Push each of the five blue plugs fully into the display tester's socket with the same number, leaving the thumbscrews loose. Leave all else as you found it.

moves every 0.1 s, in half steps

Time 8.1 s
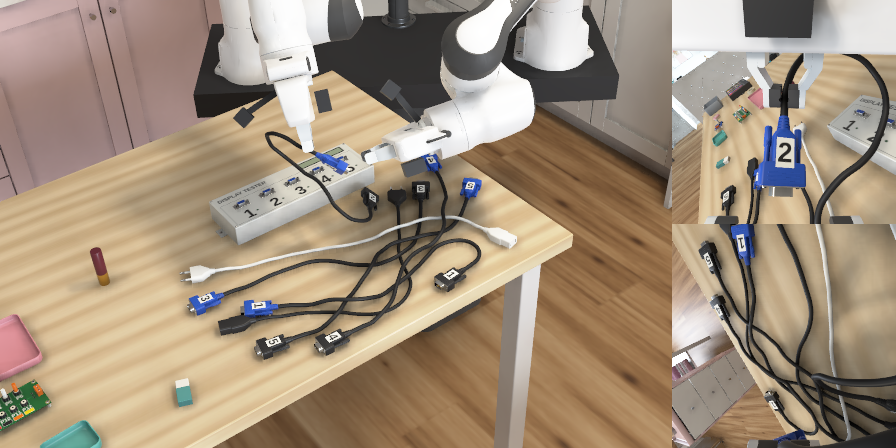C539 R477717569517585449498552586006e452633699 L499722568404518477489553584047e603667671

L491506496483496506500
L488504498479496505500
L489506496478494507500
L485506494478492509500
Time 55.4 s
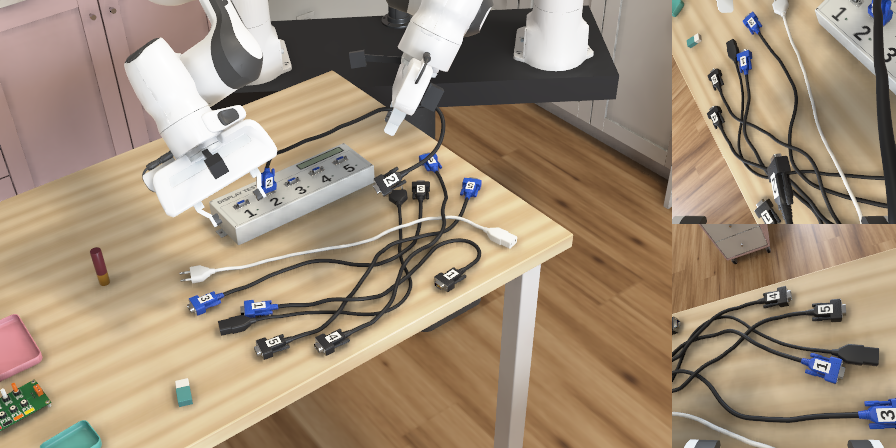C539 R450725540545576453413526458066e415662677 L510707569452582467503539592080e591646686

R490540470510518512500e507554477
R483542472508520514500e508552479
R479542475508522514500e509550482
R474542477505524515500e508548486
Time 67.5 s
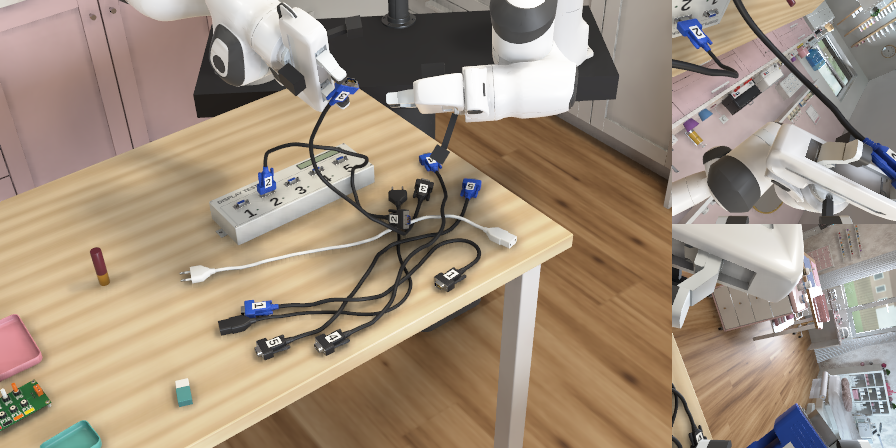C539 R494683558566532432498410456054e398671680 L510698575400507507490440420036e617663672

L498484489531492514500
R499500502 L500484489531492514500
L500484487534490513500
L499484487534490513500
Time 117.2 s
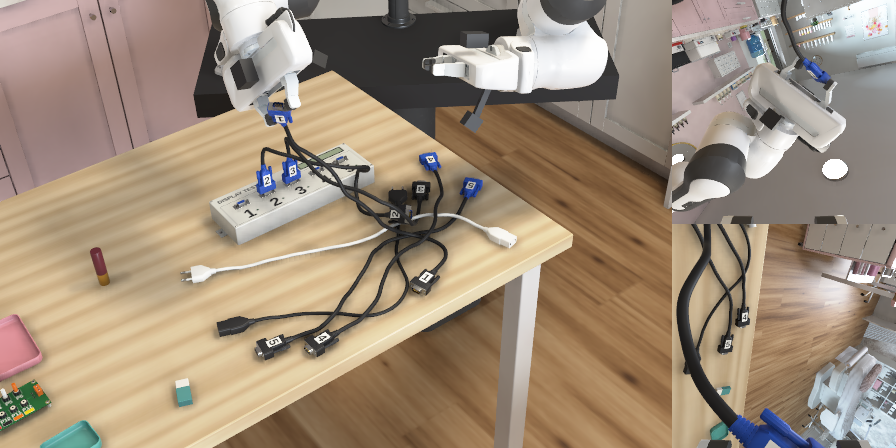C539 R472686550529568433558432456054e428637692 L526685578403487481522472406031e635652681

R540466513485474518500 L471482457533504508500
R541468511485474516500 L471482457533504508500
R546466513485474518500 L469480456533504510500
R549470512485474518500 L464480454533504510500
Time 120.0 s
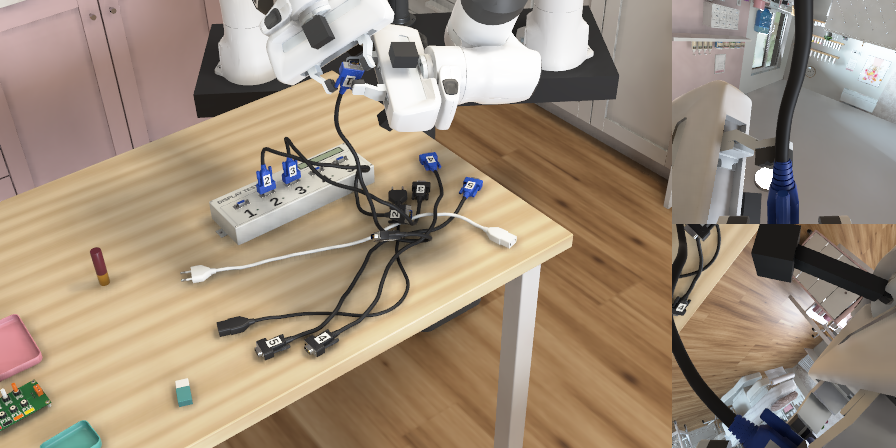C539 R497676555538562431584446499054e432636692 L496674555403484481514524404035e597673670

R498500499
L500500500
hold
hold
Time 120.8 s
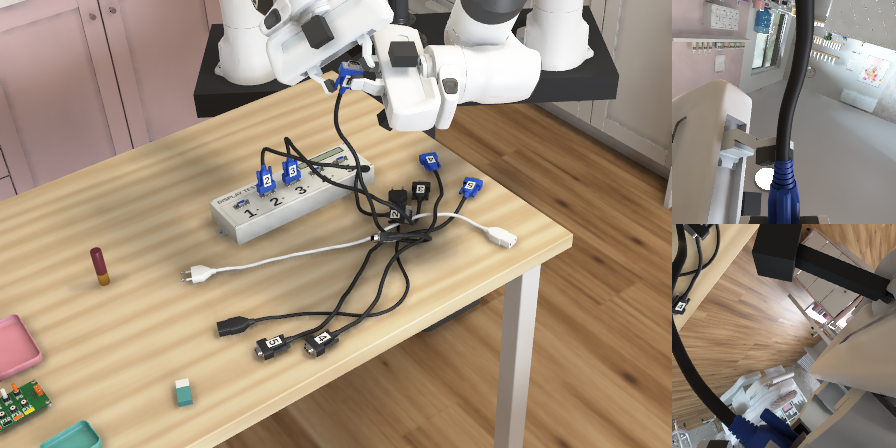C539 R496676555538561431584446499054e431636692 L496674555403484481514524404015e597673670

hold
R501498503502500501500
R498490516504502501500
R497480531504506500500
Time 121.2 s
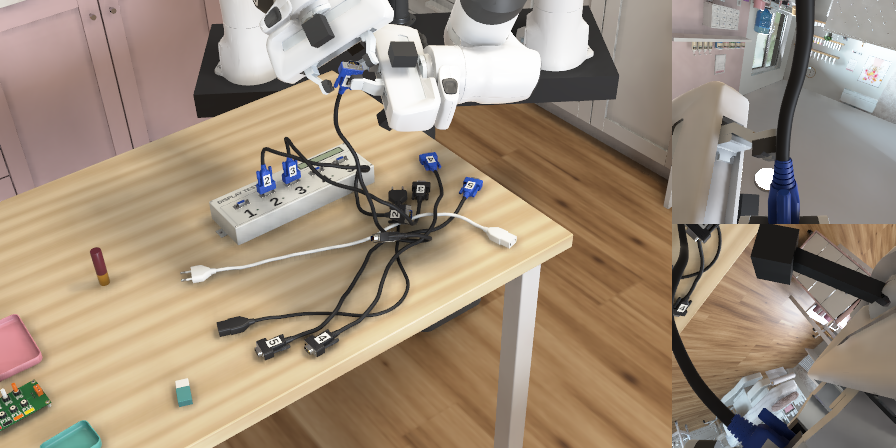C539 R496675556538562432585447498066e432635694 L496674555403484482514524404015e597673670

R497476537510514497500
R496480533517520496500
R496484528519524494500
R493488523519526494500 L500500500498500499500
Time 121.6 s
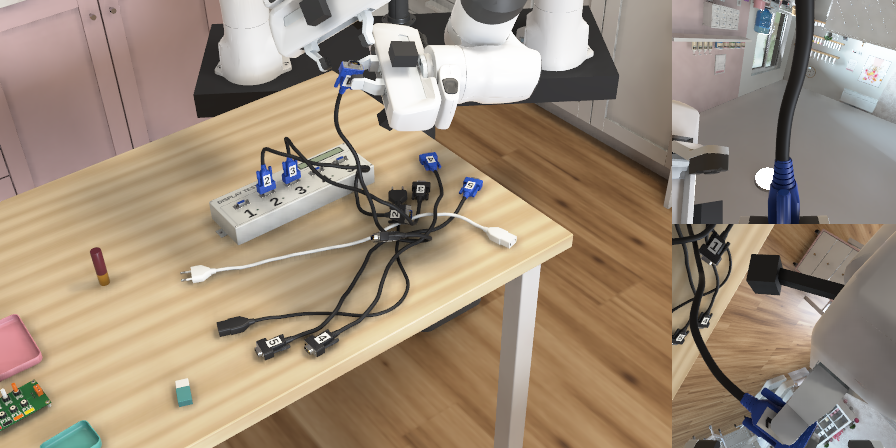C539 R495671564531568433581444480066e435629702 L496674555403484482514524404015e597673670

R496490518517524496500 L501502503493498497500
R495492513517526496500 L500506506487498495500
R498496512517526494500 L500508513479498494500
R498496512515526493500 L501512515471498491500
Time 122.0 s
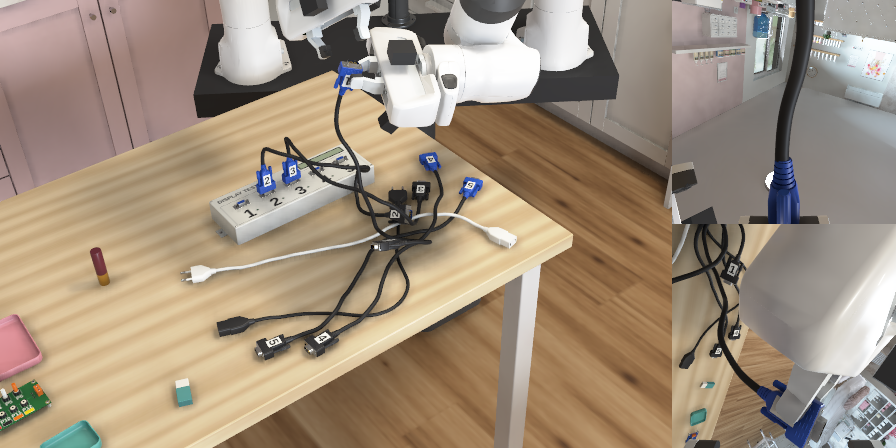C539 R494669567522575437573445460066e438626705 L496675556403485482516516403015e599671670

R496498511513526494500 L503512516467498490500
R496498509513526494500 L500514517466498489500
R497500507514528492500 L502514518466498489500
R497500507514528492500 L501514520466498487500
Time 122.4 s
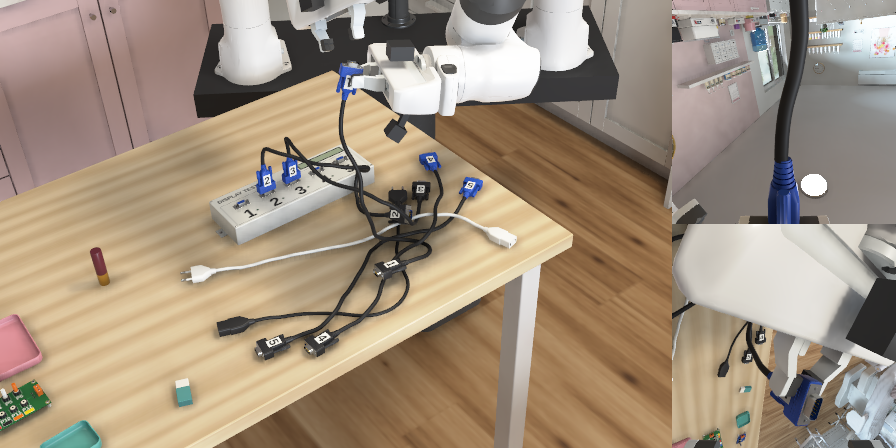C539 R494669569514580442559446440066e440626706 L496678560402487483518488402015e603668670

R497500507514526492500 L501512520466498489500
R497500507512526492500 L499512519466500489500
R497502507511528493500 L502514518467498490500
R497502507511528493500 L502514518466498489500
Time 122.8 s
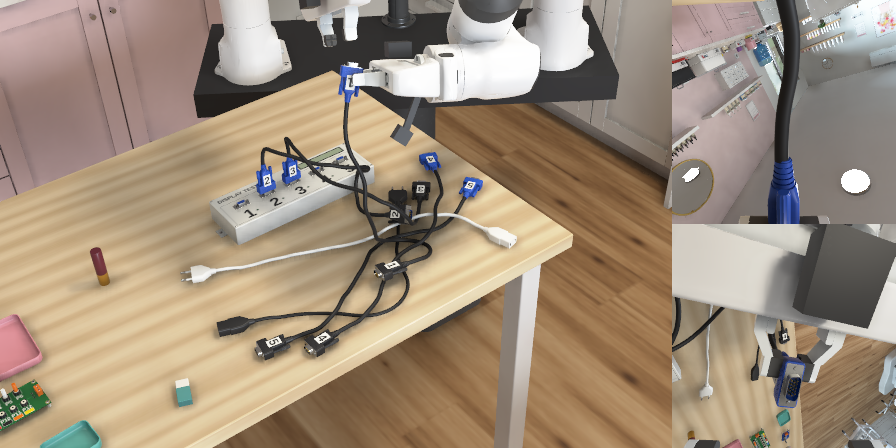C539 R493669571506586449538450422066e441626706 L496681565402492484518457411015e606665671

R500502506512528492500 L500514517466498489500
R496504505512528492476 L500512517466498489500
R498504506510528491500 L499512519466498489500
R498504506509528493500 L502512518466498487500e516494502
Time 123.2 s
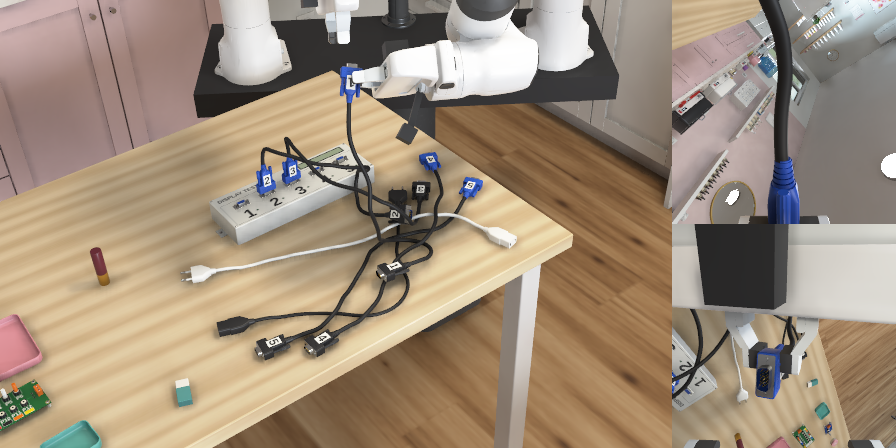C539 R492670572502589455519455413066e443627705 L496684568401495484515436425015e609663672

R498504506511528493500 L502514518466498487500
R500506506512528492500 L500514517466498489500
R497504507510528491500 L499514519465498491500
R498504506509528493500 L499512519466498489500
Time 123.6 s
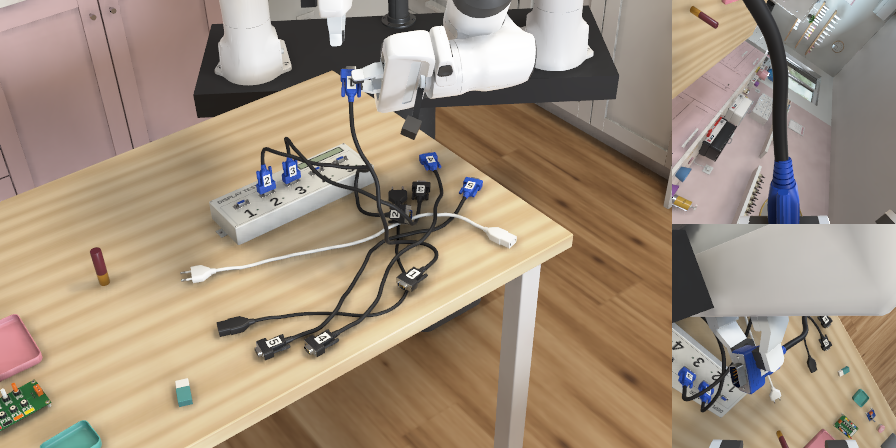C539 R492671574499593463492463408042e444629703 L496687573401500483509414449015e613661672

R500506506511528493500 L503514516466498489500
R498506506510528491500 L499512519466498489500
R496506505510528491500 L500514517466498489500
R500506506511528493500 L499512519466498489500
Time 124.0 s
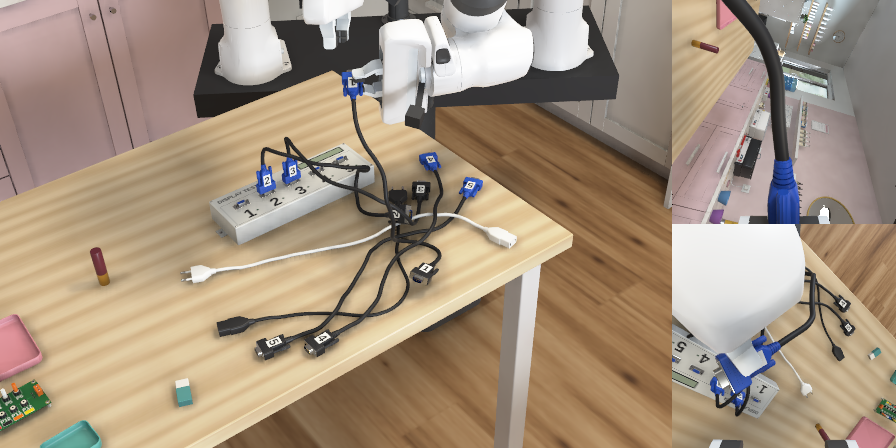C539 R491672575497596471469471409042e445630701 L497690577402503480502403475015e616660673

R502506507511528493500 L500514517466498489500
R499508508511528493500 L502512518466498489500
R498508506511528493500 L500514517466498489500
R500510506512528492500 L500514517466498489500
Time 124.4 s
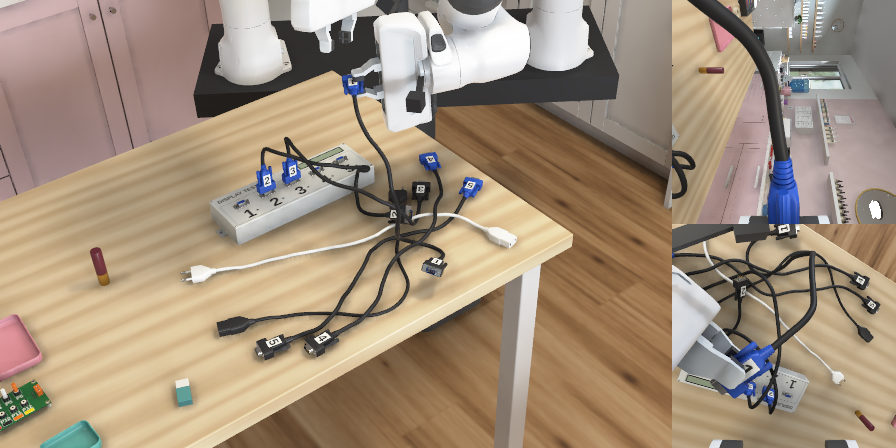C539 R491674577497598478450480416042e446633698 L497693581403506478495400499015e619661673

R502508507512528492500 L500514517466498489500
R501508509511528493500 L499512519465498491500
R502510507513528494500 L502514518465498491500
R501510509514528492500 L502512518466500489500
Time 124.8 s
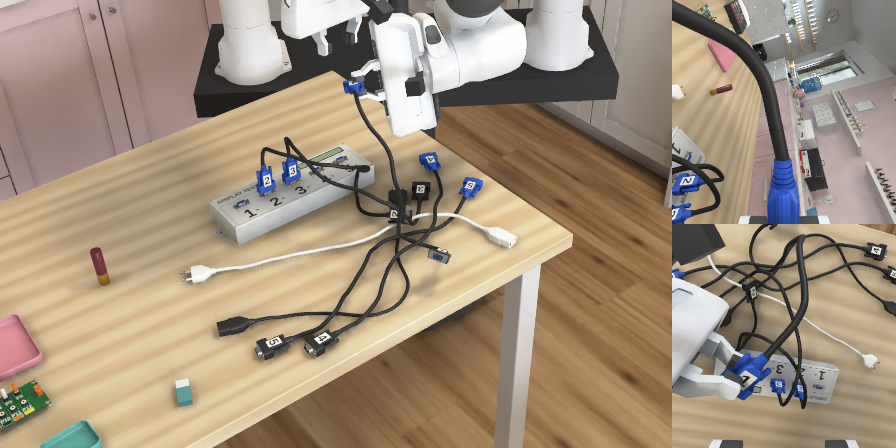C539 R492675579500599489429492430042e447635695 L497697585404507473485406530015e623664672

R499512508514526492500 L501510515467500490500
R499510508513526494500 L498510516471498491500
R501512509515528495500 L500510511477498493500
R502516511517526494500 L499506508482500496500
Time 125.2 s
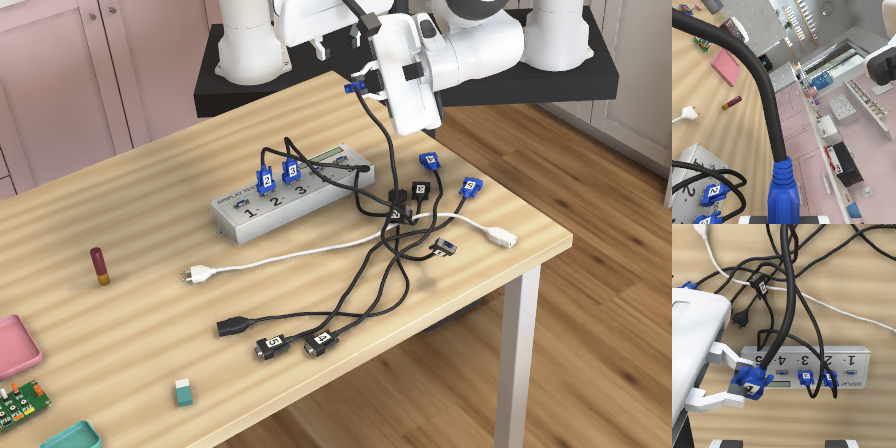C539 R492678581503600499415502447042e448638693 L497699588405508470478416550015e626669670

R502514511515526495500 L498502506490500498500
R504516512517526496500 L499502502
R505516515517526494500
R503520514517526496500
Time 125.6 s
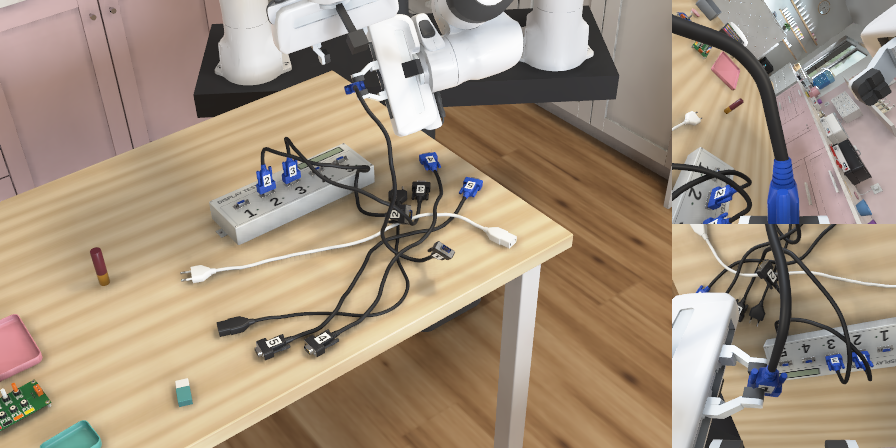C539 R493682583509599510407512466042e448641690 L497700589405507470477418553015e627670670

R506524519517522496500
R509528521517520496500 L500500500
R509526522511516498500
R510524519507510498500
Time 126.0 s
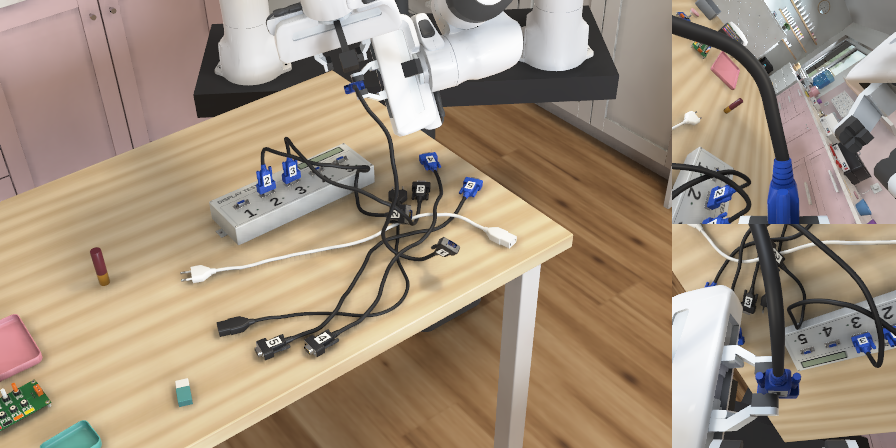C539 R494688588514597519403517484042e447640690 L497699589405507470477418553015e627670670

R508514514
R501506503502500501500
hold
hold
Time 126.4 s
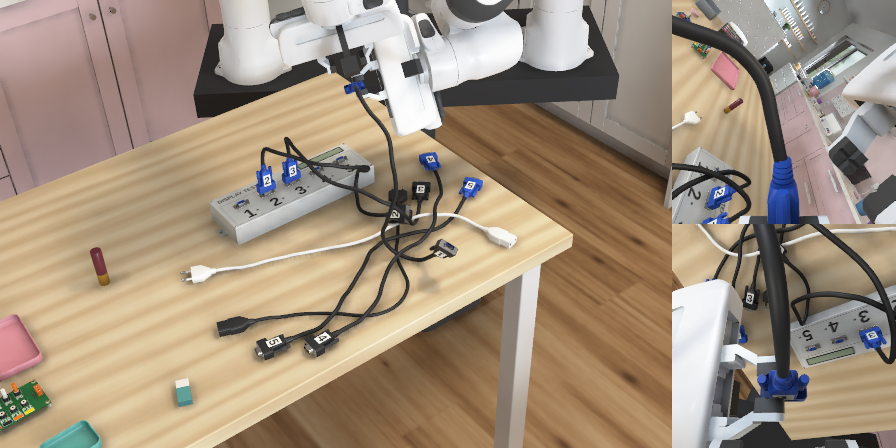C539 R495690589514597521403518486042e447640690 L497699589405507470477418553015e627670670

hold
R500500500
hold
hold
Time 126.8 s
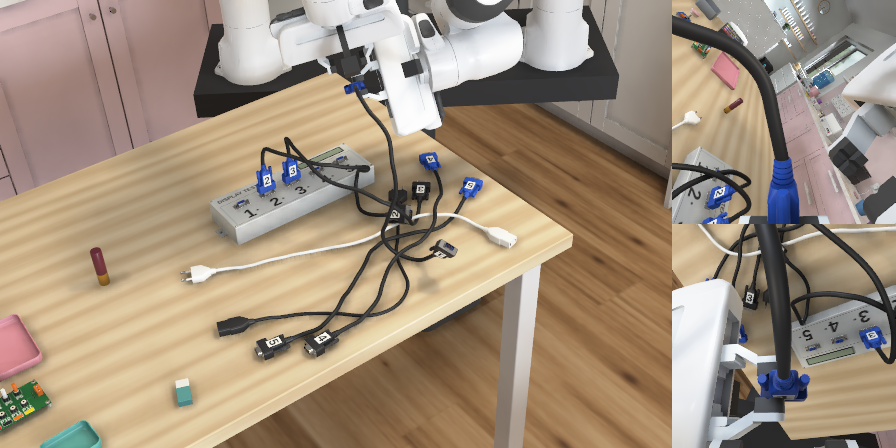C539 R495690589514597521403518485042e447640690 L497699589405507470477418553015e627670670

hold
hold
hold
hold
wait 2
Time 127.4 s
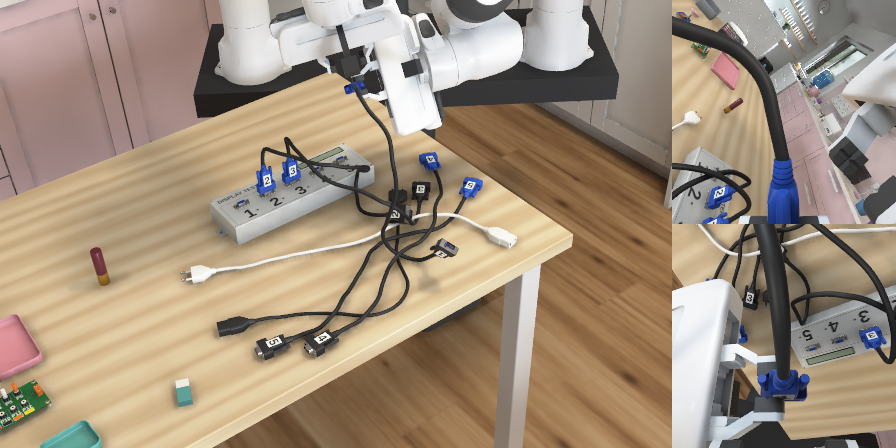C539 R495689589514597521403518485042e447640690 L497699589405507470477418553015e627670670

hold
hold
hold
hold
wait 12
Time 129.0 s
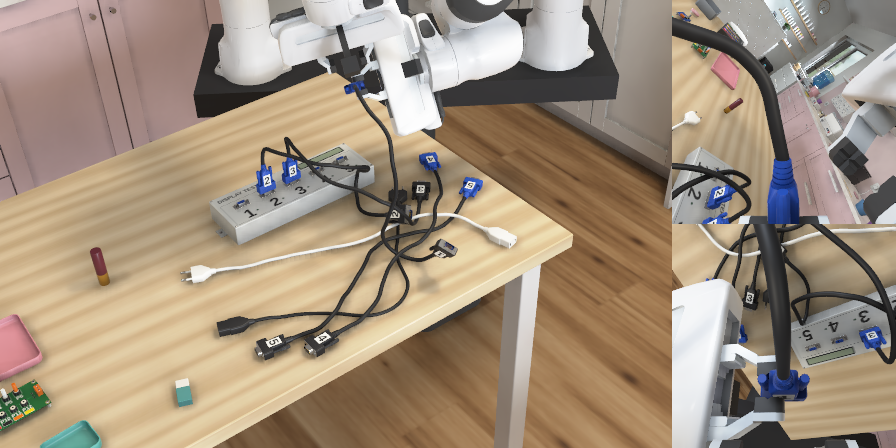C539 R495690589514597521403518485042e447640690 L497699589405507470477418553015e627670670

hold
hold
hold
hold
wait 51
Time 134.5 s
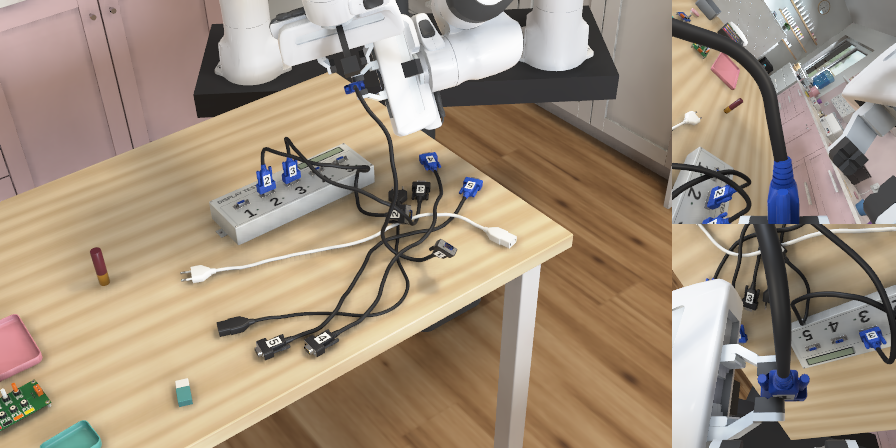C539 R495689589514597521403518485042e447640690 L497699589405507470477418553015e627670670

hold
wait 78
R502508494
R506518489503498499500
R508528486507498498500
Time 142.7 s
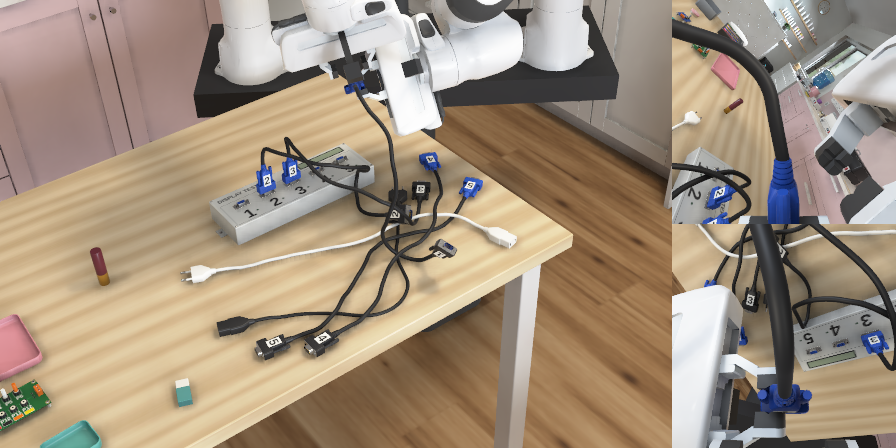C539 R496691588514597522403518485042e447642689 L497699589405507470477418553015e627670670

R506530485507498498500
R506528489504498500500
R507524494
R504518500
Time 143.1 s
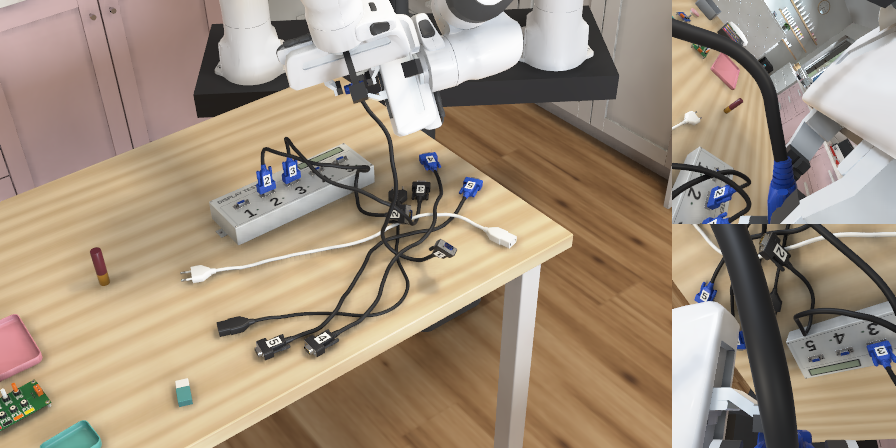C539 R497698586515596526403519484042e449648684 L497699589405507470477418553015e627670670

R501510503
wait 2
R500500500
R500500500500500500460
R500500500500500500460
R500500500500500500460
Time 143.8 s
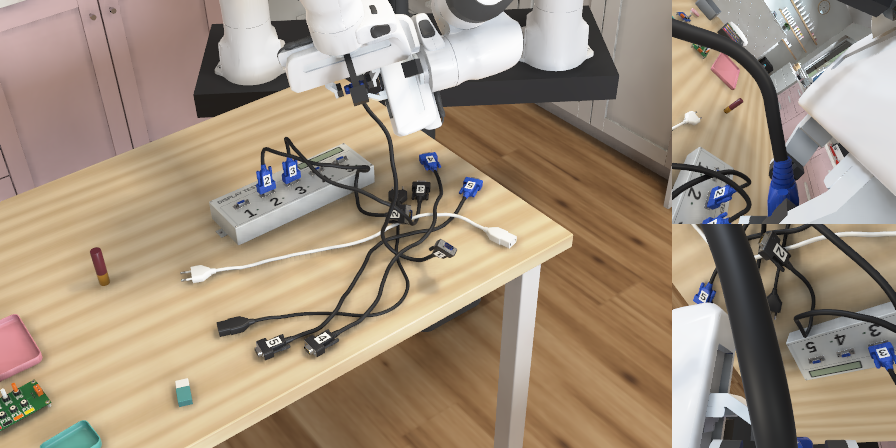C539 R497699586515596525403519484042e449647685 L497699589405507470477418553015e627670670

hold
R500500500500500500466
hold
L500500500498500499511
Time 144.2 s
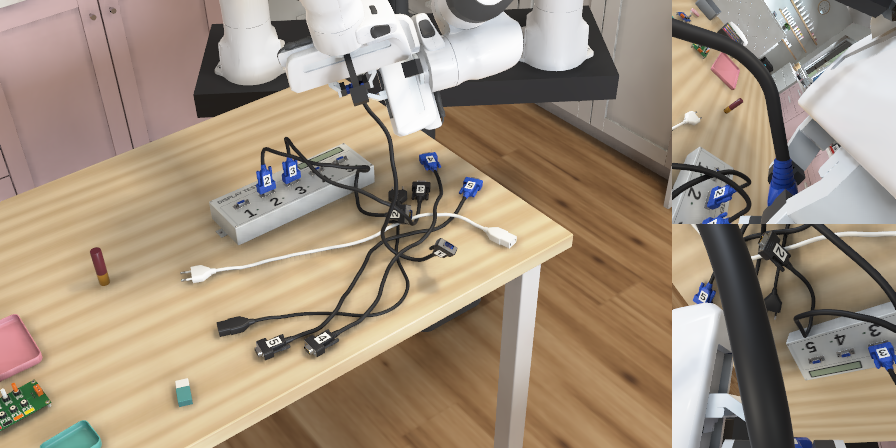C539 R497699586515596525403519484030e449647685 L497699589405507470477418553015e627670670

hold
hold
hold
hold
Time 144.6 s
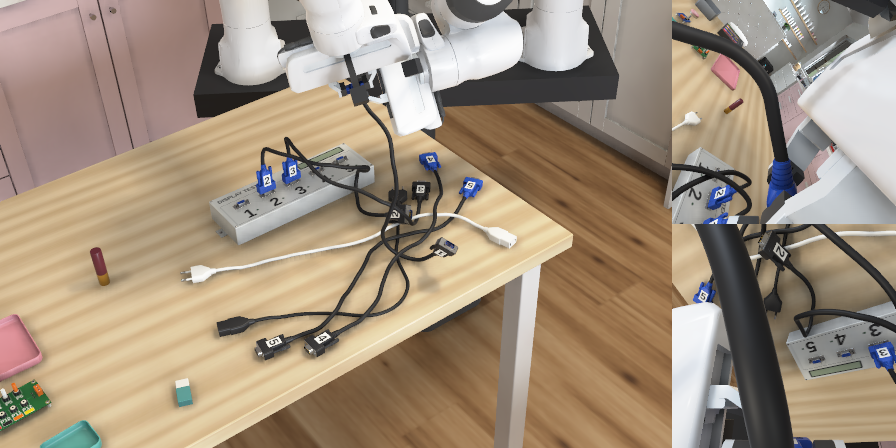C539 R497699586515596526403519484030e449647685 L497699589405507470477419554026e627670670

hold
L511500504
L534498511
R494502498 L564496518503502499500
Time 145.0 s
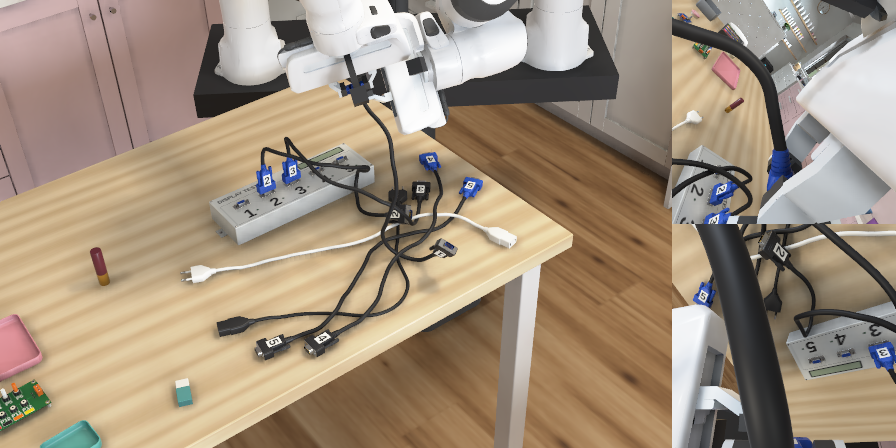C539 R498699586515596526403519484030e449647685 L501699590405507470477419554026e630670671

R484506496498500499500 L584496525508506497500
R473510492494500498500 L579502530515510493500
R469512491491498496500 L556516527526514488500
R464514488487500495500 L534524523529516485500
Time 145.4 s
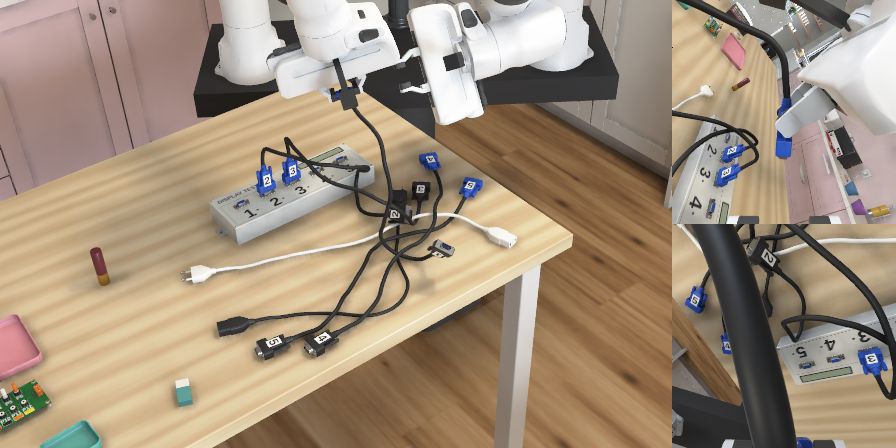C539 R493701585516596523403520483030e446645686 L515699595404513475476415547026e640656680

R461516485483500494500 L525528520530516483500
R456518481479498492500 L522528517530514482500
R452522480477496493500 L513528518530514482500
R450522479474494495500 L511528517530512482500
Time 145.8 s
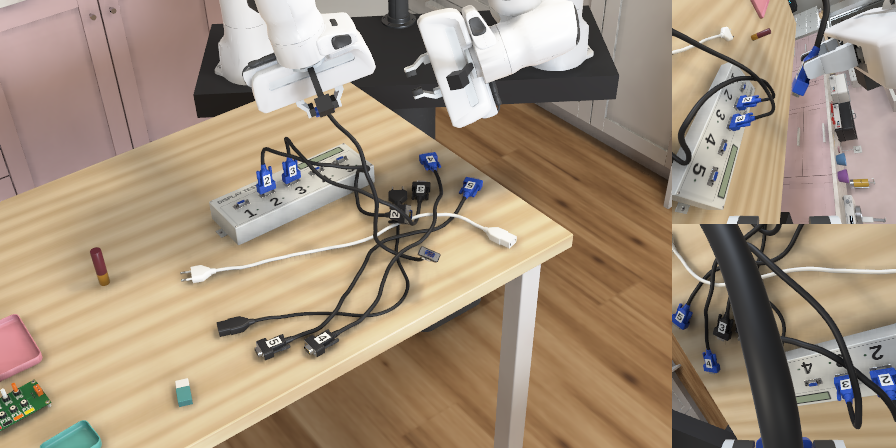C539 R484705581520597512405522479030e441638691 L520705600405529491470409529026e634644686

R451522477474494495500 L510530514529512479500
R449522477476492495500 L509530516527512478521
R448522474476492495500 L507530515527510478500
R452522475476490495500 L509532516528508476500
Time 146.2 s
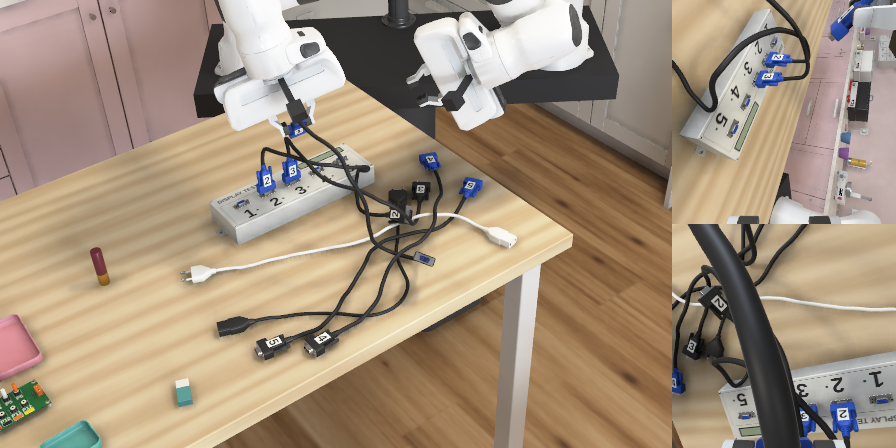C539 R473710576524597496407521469030e436635694 L522712603410543508458410511026e627640688

R453524476476490495500 L507530515528508476500
R454526480476490495500 L507530515528508476500
R454526485475492497500 L507532515526508476500
R455526489475492497500 L507532515525506473500
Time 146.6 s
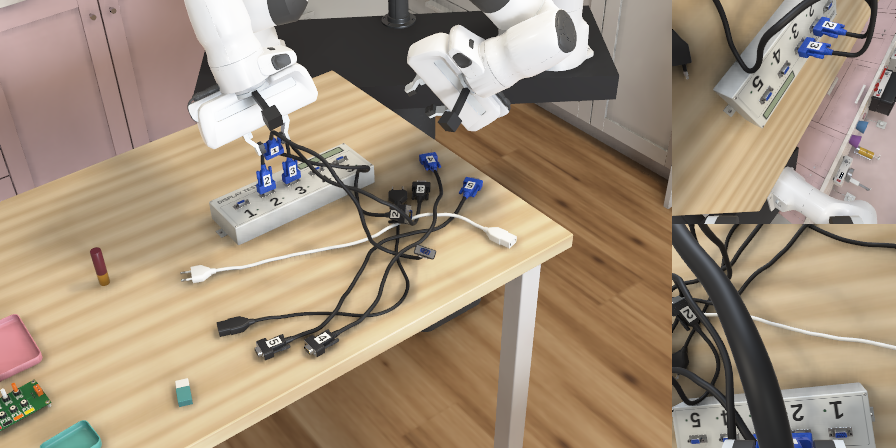C539 R461716571528594479412517456030e432634695 L524720607422557526440420493047e621641686

R456528496476490495500 L507532515525506473500
R458530503476492495500 L507532515523506472500
R461528507475494497500 L507534515523504472500
R464528510475494497500 L506532517522504470500
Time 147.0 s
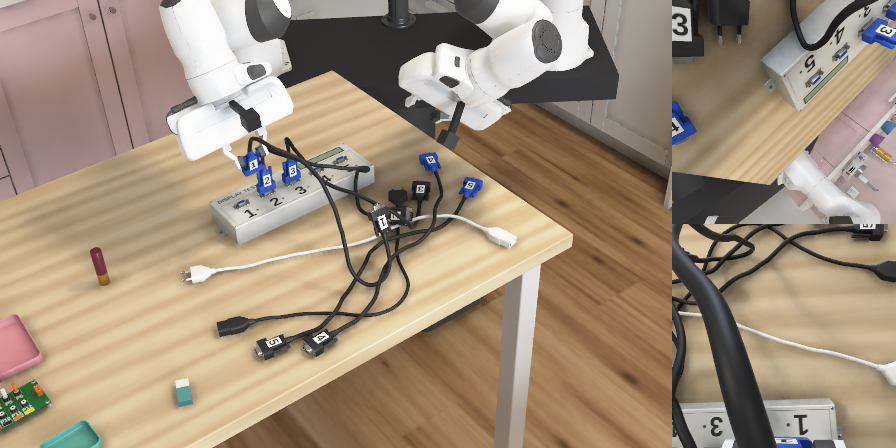C539 R452723571533587464415510448030e427633696 L526727611436566540424438481047e615643684

R468528511476494495500 L507534515520504469500
R475528516477496493500 L506532517520504469500
R481528516477498493500 L507534515520504469500
R485532518481498495500 L507536515518504468500
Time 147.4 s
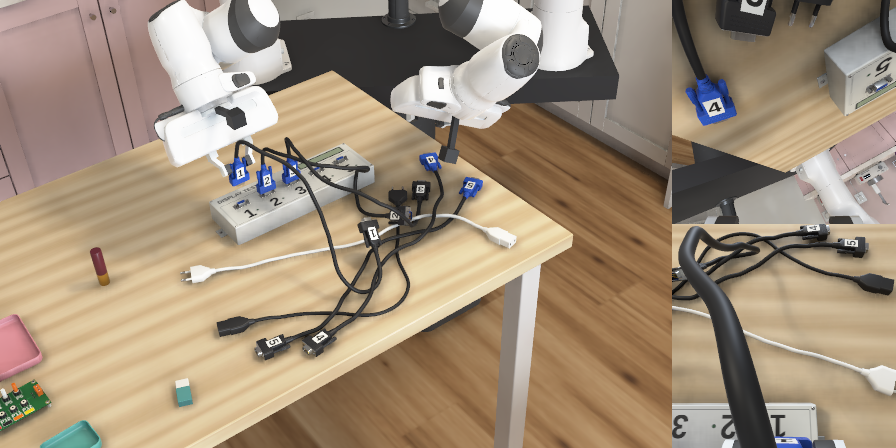C539 R446729575537578450418503444030e418634697 L528735614454572553411462475047e609648680

R488536521485500494500 L506536517516504468500
R493536523489500494500 L508536518515502467500
R495536524491500495500 L506536517515502467500
R499530519495500496500 L507536515512502473500
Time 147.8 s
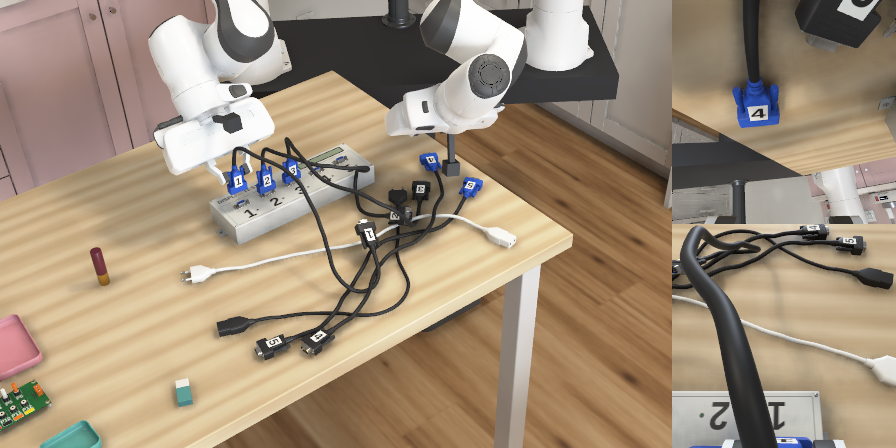C539 R444737580539572443418500443030e405640696 L530743618474574562404489473047e602654677

R500520513497500497500 L505532515508502479500
R502510507 L505522510504502489500
hold
hold
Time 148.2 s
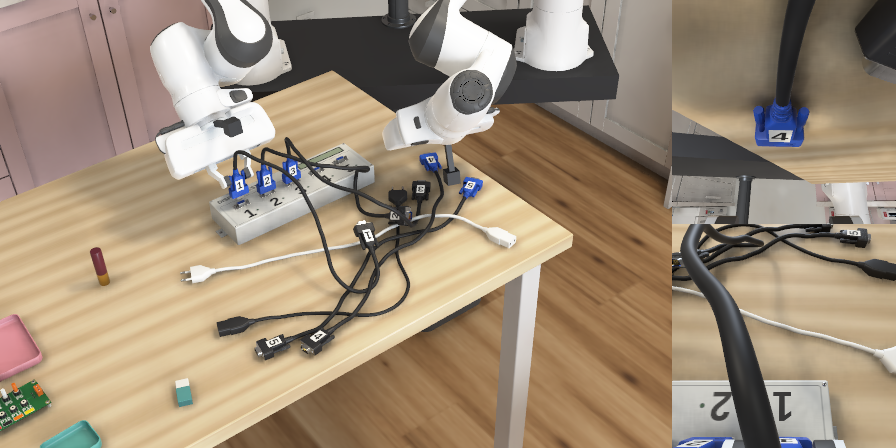C539 R444740582540571442418500443030e401643695 L531748621482573566404500474047e599657676

L500498500
hold
R500504500
R499514502502498501500
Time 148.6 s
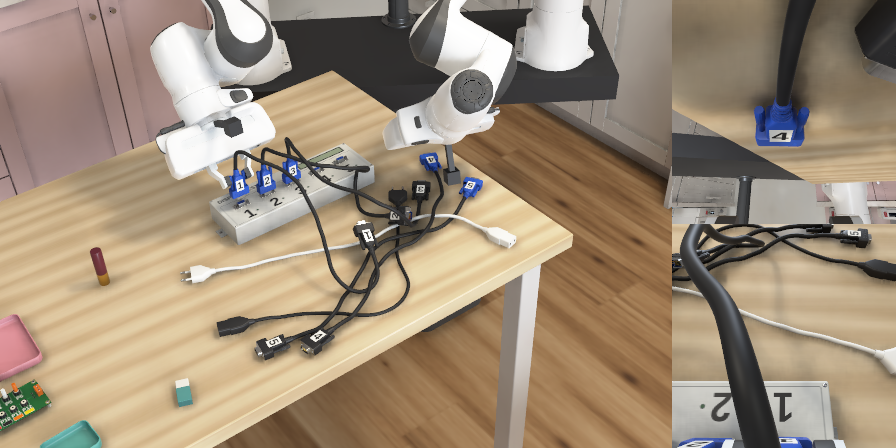C539 R444740582540571442418500443030e401643695 L531748621482573566404500474047e599657676

R499518502502496501500
R502512501
R501510503
R501512503503500499500
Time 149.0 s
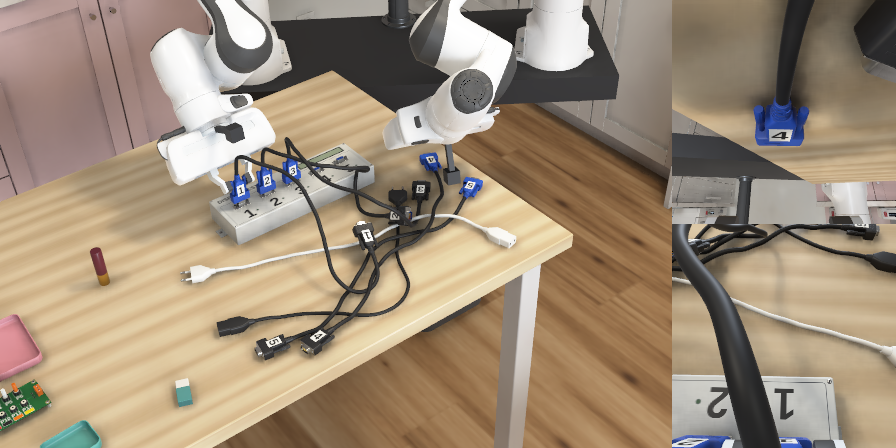C539 R444743582540571443419500442030e400645694 L531748621482573566404500474047e599657676

R500520504
R501528509505500498500
R500532511
R501528509
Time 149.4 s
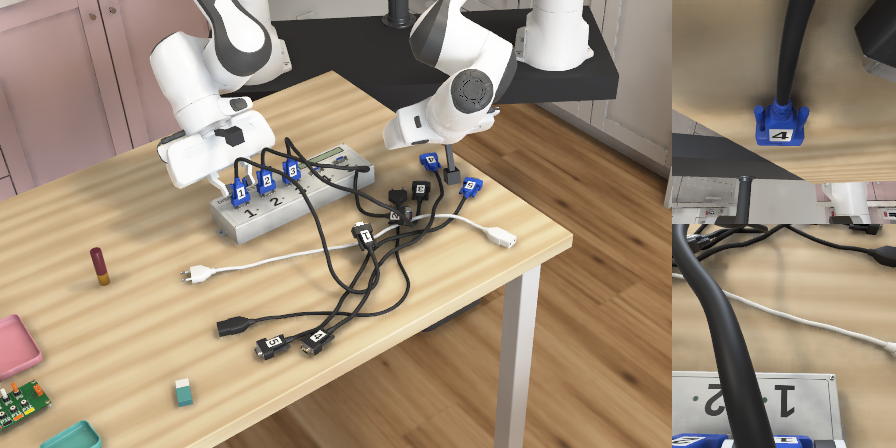C539 R444745582541572443419501442030e399646694 L531748621482573565404500474047e599657676

R502516505
R503504499502500501500
R501498496499500502500
R501496496
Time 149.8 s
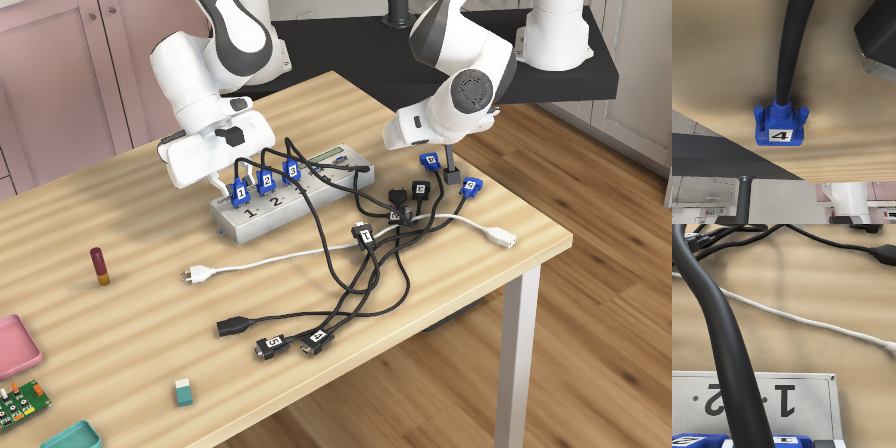C539 R444745582541572444419500442030e401645694 L531748621482573566404500474047e599657676

R501496498
hold
R501496498
R501496498498500499510
R501496498498500499509
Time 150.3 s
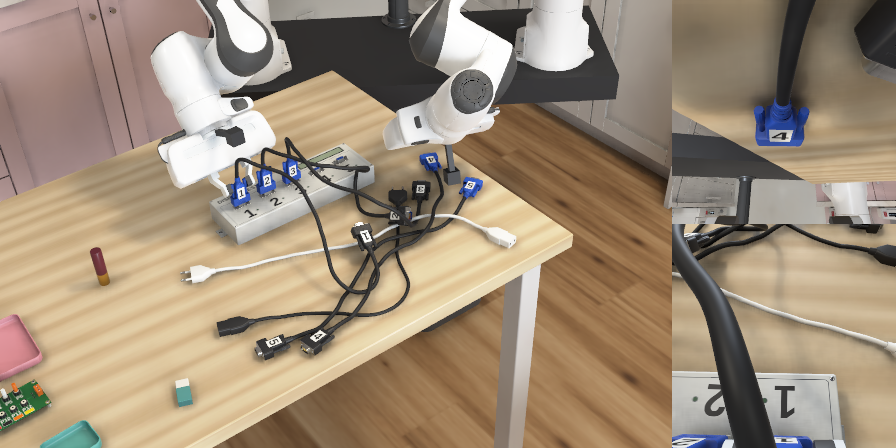C539 R444745582540572444419500442030e401645694 L531748620482573566404500474047e599657676

hold
hold
hold
hold
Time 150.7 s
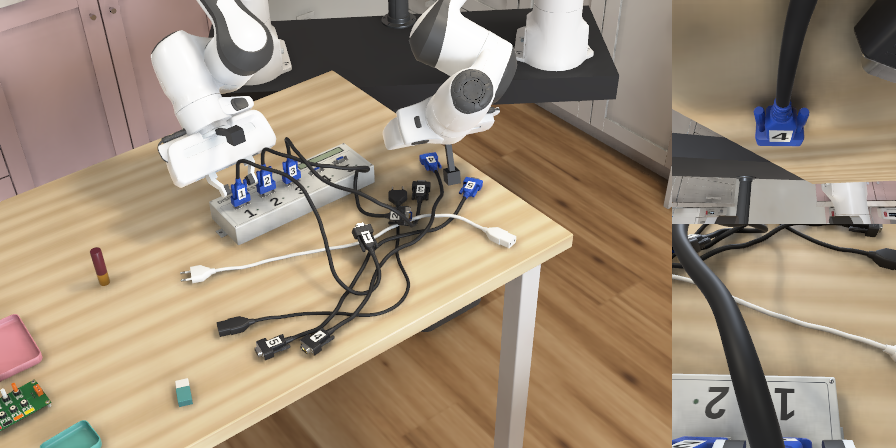C539 R444744582541572444419500442039e401645694 L531748621482573566404500474047e599657676

R496500505
R491498514
R485496522
R482494525
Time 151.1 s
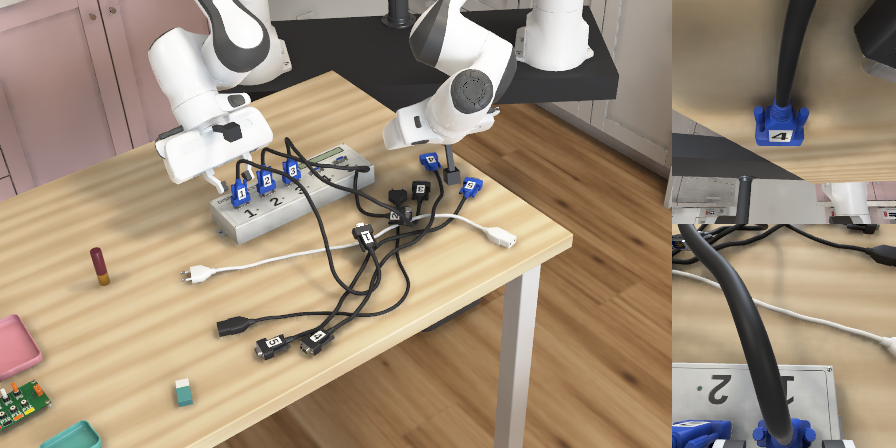C539 R443744584541572443419500442039e398644696 L531748621482573566404500474047e599657676

R491496529
R510498531498502499500
R527500531
R536504530499502497500
